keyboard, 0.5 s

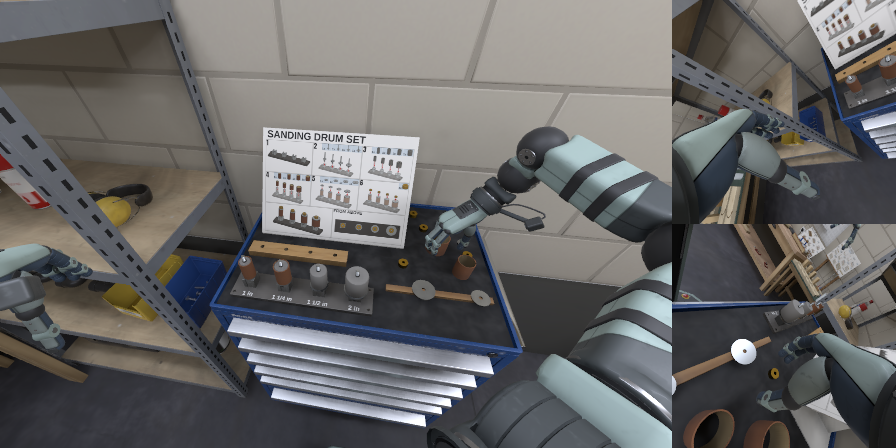R 255 438 389, -2 100 -1, -99 -2 -17, 55, tips 13 6 105, 20 73 105, 6 73 105, -8 34 55. L -319 275 156, 0 100 1, 39 1 -92, 81, tips 13 10 103, 18 -89 104, 3 -89 105, -11 -90 102. Base. Camera 548, 0 68 73, 100 0 0

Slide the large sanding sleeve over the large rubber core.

R> d62 f32 w8 q1
